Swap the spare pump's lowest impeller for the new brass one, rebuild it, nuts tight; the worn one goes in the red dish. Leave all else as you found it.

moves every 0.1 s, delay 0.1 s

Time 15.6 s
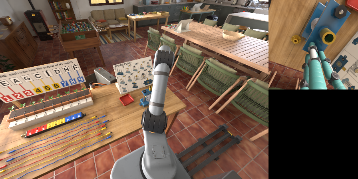C544 R546654421500600500403500477026e532561367

R500500500500440500500
R500500500500441500500
R500500500500441500500
R500500500500441500500
R500500500500441500500
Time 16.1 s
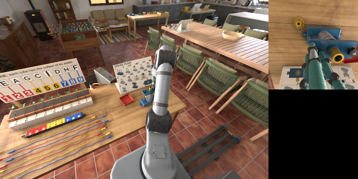C544 R546654421500600500479500402026e535560367

R500500500500441500500
R501500500500441500500
R501500500500441500500
R501500500500440500500e509502499
R501500500500441500500
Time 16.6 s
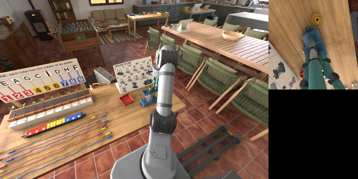C544 R546654421500600500579500438026e537560366

R501500500500441500500
R501500500500441500500
R501500500500441500500
R501500501500440500500
R500500501500441500500
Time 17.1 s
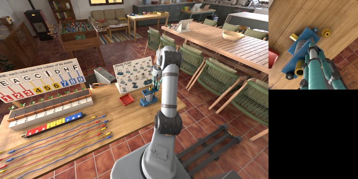C544 R546654421500600500590500544026e541560365

R500500501500441500500
R500500501500441500500
R500500501500440500500
R500500501500440500500
R500500501501441500500
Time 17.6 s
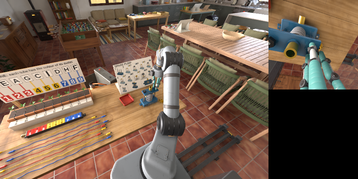C544 R546654421500600500499500600026e542562365

R500500500501445500510
R500500500500466500507
R499500500500488500500
hold
R500500500
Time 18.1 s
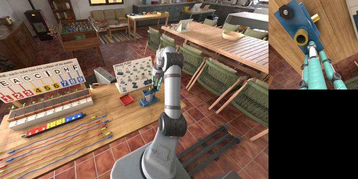C544 R546654421500600500439500579033e543562365

hold
hold
hold
hold
R500500500500524500500
R500500500500549500500
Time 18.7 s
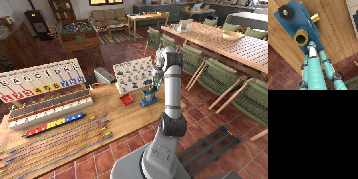C544 R546654421500600500439500580033e543562365

R500500500500558500500
R500500500500559500500
R500500500500559500500e500500501
R500500500500559500500
R501500500500559500500
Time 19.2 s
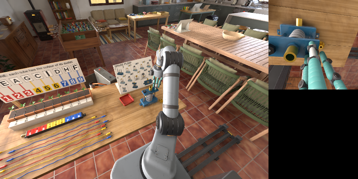C544 R546654421500600500537500593033e542561365

R499500500500559500500
R499500500500559500500
R500500500500559500500
R501500500500558500500
R500500500500558500500
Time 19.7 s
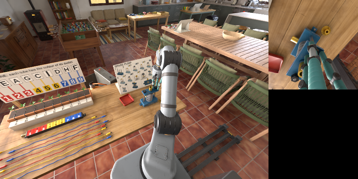C544 R546654421500600500600500507033e540560366

R499500500500559500500
R500500500500559500500
R500500500500559500500
R500500500500559500500
R500500500500559500500
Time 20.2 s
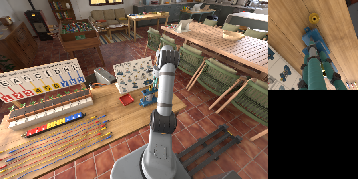C544 R546654421500600500551500414033e537560366

R500500500500559499500
R500500500500558499500
R499500500500559500500e498500501
R500500500500559500500
R501500500500559500500
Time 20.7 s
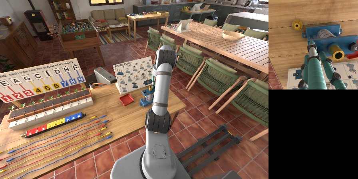C544 R546654421500600500445500417033e535560367

R499500501500559500500
R499500500499555500489
R500500500499536500500
R501500500500511499500
R501499500500478499500
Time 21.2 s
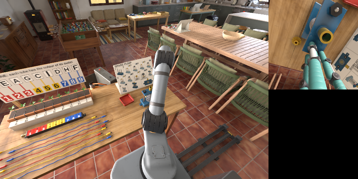C544 R546654421499600500400499499027e533561367

R501499500500453500500
R501499500500443500500
R501499500501440500500
R501499500501440500500
R501499500500441500500
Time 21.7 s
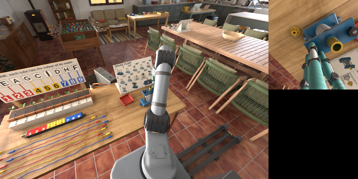C544 R546654421500600500430500429026e534560367

R501499501500441500500
R501499501500441500500
R501499501500441500500
R500499501500441501500
R500499501500441501500
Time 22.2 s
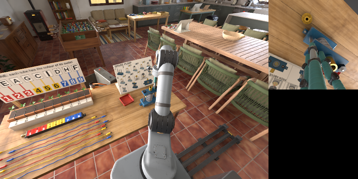C544 R546654421501600500534500406026e537560367

R500499501500441500500
R500499501500440500500
R500499501500440501500
R500499501500441501500e508502498
R500499500500441500500
